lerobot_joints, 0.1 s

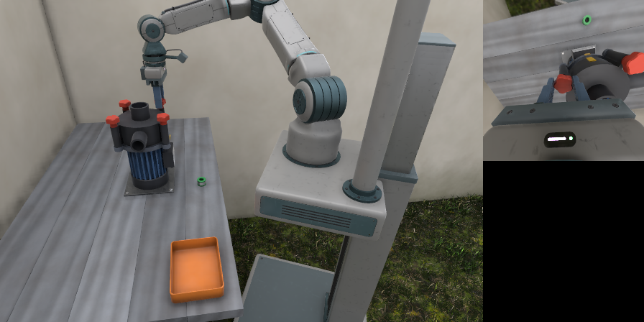R joints 54 57 80 101 -58 76 -161, 566 -47 1021, 0 0 -100, -35 94 0, 36. Torso joints 560. Base. Camera 30 814 1401, 24 -82 -52, -96 -29 2
{"j1.pos": 54.3, "j2.pos": 57.0, "j3.pos": 79.7, "j4.pos": 100.6, "j5.pos": -58.3, "j6.pos": 75.7, "j7.pos": -161.3, "grip.pos": 33, "t1.pos": 560.3, "forward.pos": 0.0, "left.pos": 0.0, "turn_left.pos": 0.0}

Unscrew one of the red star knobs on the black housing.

{"j1.pos": 54.2, "j2.pos": 57.1, "j3.pos": 80.1, "j4.pos": 100.1, "j5.pos": -58.3, "j6.pos": 76.2, "j7.pos": -162.9, "grip.pos": 25, "t1.pos": 560.7, "forward.pos": -0.2, "left.pos": 0.0, "turn_left.pos": 0.0}
